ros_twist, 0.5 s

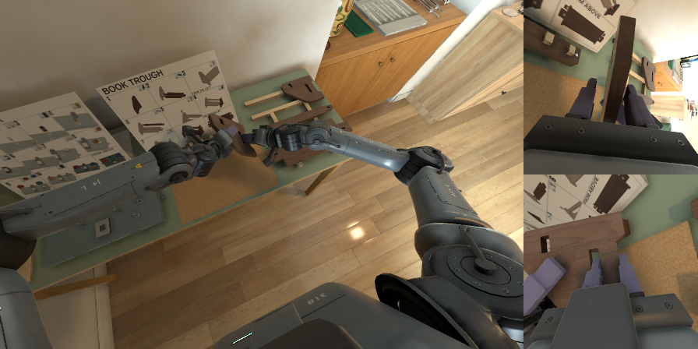R 582 -109 111, 60 61 -52, 0 -65 -76, 28. L 591 -57 165, 64 -50 -58, 0 -76 65, 44. Base. Camera 211 -22 703, 33 -14 -93, -39 -92 0

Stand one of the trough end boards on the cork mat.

right_twist: {linear: {x: 0.000, y: 0.000, z: 0.000}, angular: {x: 0.00, y: 0.00, z: 0.00}}
right_gripper: {position: 0.000}
left_twist: {linear: {x: 0.004, y: -0.005, z: -0.003}, angular: {x: -0.01, y: 0.01, z: 0.00}}
left_gripper: {position: 0.004}
cmd_vel: {linear: {x: 0.000, y: 0.000}, angular: {z: 0.000}}
